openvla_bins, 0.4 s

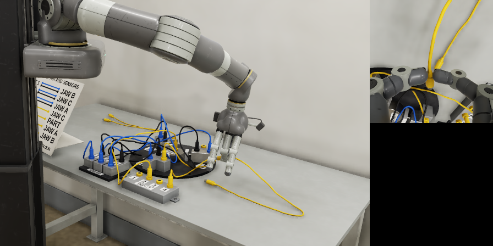R 138 120 1471, -15 94 31, -29 26 -92, 6, tips 0 -17 158, 30 110 168, 0 12 160, -30 110 168. Base. Camera 636, 6 -95 -30

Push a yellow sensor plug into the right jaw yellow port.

127 96 133 128 81 55 0 128 130 127 128 127 129 128 126 127 128 127 129 128 128 128
